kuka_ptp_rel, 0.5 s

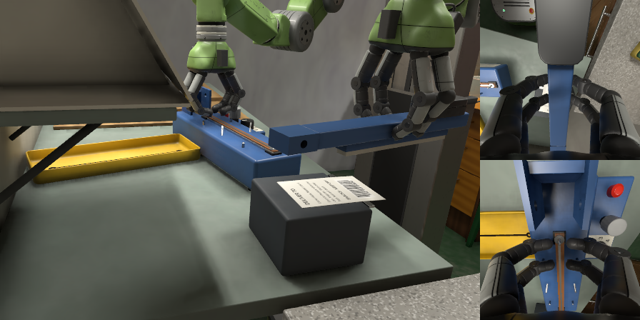R joints -20 11 33 70 126 146 -37, 523 -17 72, 0 7 -100, -100 0 0, 19, tips 18 -17 131, 18 17 131, -18 16 130, -18 -16 130. L joints 26 -7 82 39 118 151 1, 483 396 160, 0 0 -100, 1 100 0, 29, tips 18 22 146, 18 -23 146, -18 -23 146, -18 22 146. Torso joints 821. Base. Camera 926 731 292, -50 -79 -35, -85 52 5

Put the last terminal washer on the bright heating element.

R: PTP_REL {A1 3.27, A2 -3.75, A3 16.07, A4 -7.27, A5 -11.55, A6 13.64, A7 -13.36}
R: GRIP(19.0)
L: PTP_REL {A1 -0.08, A2 0.01, A3 0.03, A4 -0.03, A5 -0.06, A6 0.03, A7 0.03}
L: GRIP(14.2)
